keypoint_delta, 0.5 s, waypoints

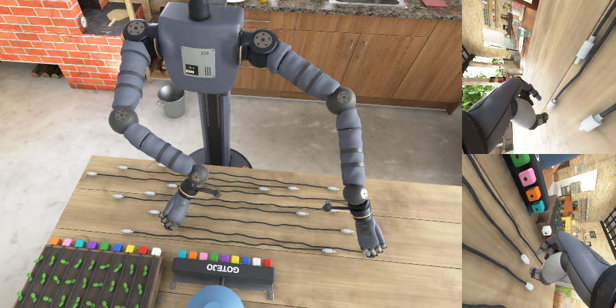R -223 943 419, -58 81 7, -14 -2 -99, 19, tips 15 23 124, 15 70 125, 6 43 74, -10 40 66, -21 39 60. L 493 945 320, 57 82 -10, 14 2 99, 18, tips 15 -24 125, 15 -70 126, 6 -43 74, -10 -40 66, -21 -39 60. Base. Camera 990, 0 79 61, 100 -1 0

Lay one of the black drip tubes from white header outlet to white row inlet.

R499534499502502494503502503t500501500i500499500m500500500r500500500l500500500 L500535497498501495499501504t500500499i500501499m500500500r500500500l500500500 B500500500
